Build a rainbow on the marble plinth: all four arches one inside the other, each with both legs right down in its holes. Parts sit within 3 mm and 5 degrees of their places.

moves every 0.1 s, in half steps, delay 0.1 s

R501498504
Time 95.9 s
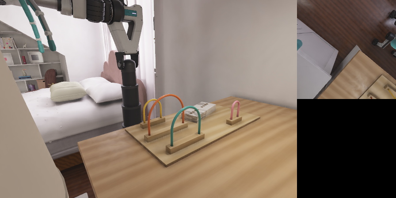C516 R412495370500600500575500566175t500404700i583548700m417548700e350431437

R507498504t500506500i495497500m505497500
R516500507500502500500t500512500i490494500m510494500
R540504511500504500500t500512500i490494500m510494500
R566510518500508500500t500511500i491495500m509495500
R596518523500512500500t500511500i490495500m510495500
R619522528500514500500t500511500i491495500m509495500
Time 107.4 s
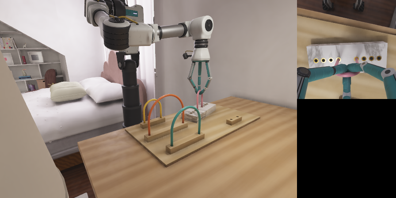C516 R559549435500600500597500523000t500496700i505504700m495504700e471483409

R505516503
R505518503
R503516503
R502512501t500505498
Rt500501498i497498498m503498498
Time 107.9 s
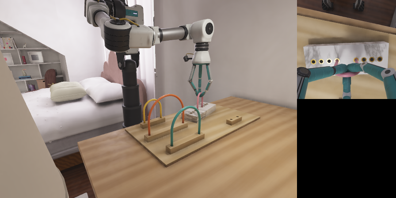C516 R559553436500600500597500523000t500496700i505504700m495504700e472485410

Rt500493499i504502499m496502499
Rt500488500i509505500m491505500
Ri509505500
hold
hold
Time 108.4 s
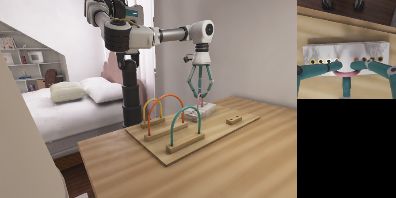C516 R560553435500600500597500523020t500483700i514508699m486508700e472485410

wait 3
R499496504
R499492504
R499486504
R499480504
R499472504
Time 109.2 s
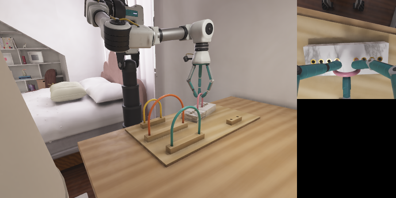C516 R559552436500600500597500524021t500483700i515509699m486509700e472485409

R499466504t500498500i502501500m498501500
R496462501t500497500
R490460500
R473456492500504500500
R453454484500506500500
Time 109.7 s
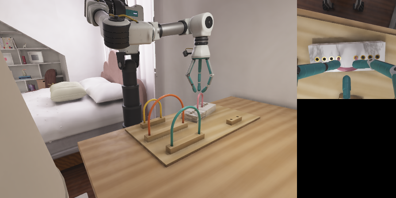C516 R558545435500600500597500523026t500480700i516510699m484510700e471482408

R426454474500510500500e430480463
R404458467500512500500
R388462460500514500500
R379466458502516501500
R375472455500516502500
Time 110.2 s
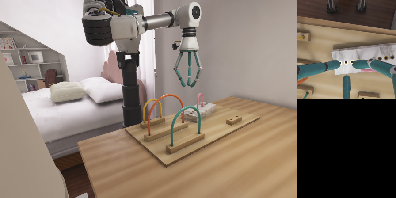C516 R539537428501600500599499515026t500480700i517510699m484510700e452479400

R375476455500516502500
R373484456500518502500
R375490455500518502500
R381500458500516502500
R393512463500514502500
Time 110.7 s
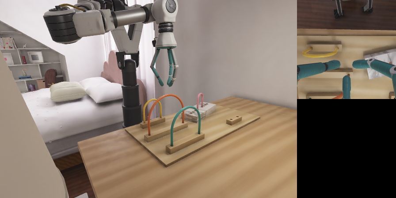C516 R513534417501600500600499502026t500480700i517510699m484510700e425475396

R415526470500510502500
R440538479500508502500
R465542490
R483540496
R494526501
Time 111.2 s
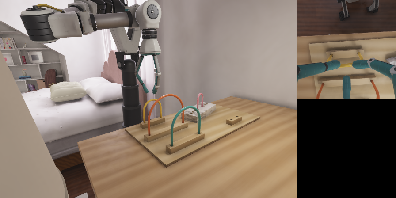C516 R501540413500600500600500497026t500480700i517510699m484510700e412475398

hold
hold
hold
hold
R500512502500502500500
R500526502
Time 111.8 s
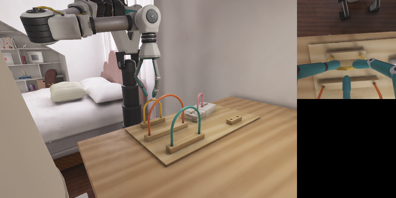C516 R501543413500600500600500497026t500480700i517510699m484510700e411476399

R500536502
R500538502t500503500i498499500m503498500
R500530502t500506500i496497500m505497500
R502520501m505497500
Rt500506500i496497500m505497500
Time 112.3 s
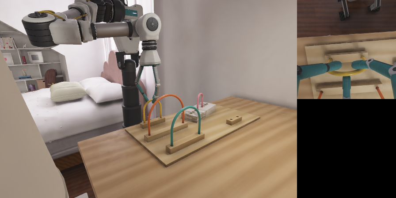C516 R501550412500600500600500496016t500486700i513507699m488507700e410479400

Rt500506500i496498500m505497500
Rt500506500i496498500m505497500
Rt500506500i496498500m505497500
Rt500506500i496498500m505497499
Ri496498500
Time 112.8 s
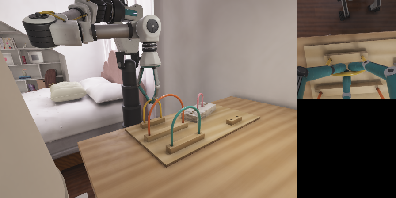C516 R501551412500600500600500496001t500494700i507504700m495504700e410479400

Ri496498500
Ri499499500m502498499
R500494502t500507497i494497497m507495497
R500484502
R500472502
R499458502e494476491
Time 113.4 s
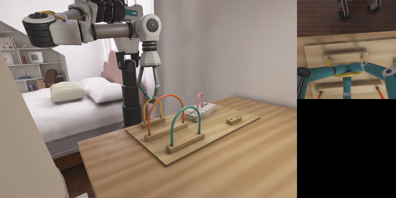C516 R501550412500600500600500496000t500496700i506504699m495504700e410479400

R499448504i495496498
R500444502
R501454504
R500470502
hold
